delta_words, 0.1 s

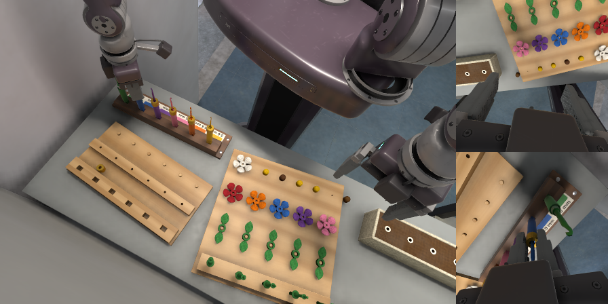R -175 547 405, 1 100 1, -33 -1 94, 17. L 285 417 127, 1 100 0, -71 1 70, 94. Base. Camera 663, 9 91 41, 99 -10 0

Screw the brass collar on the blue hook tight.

R down 1 cw 28 close 17 L right 0 tipaway 0 B500500500
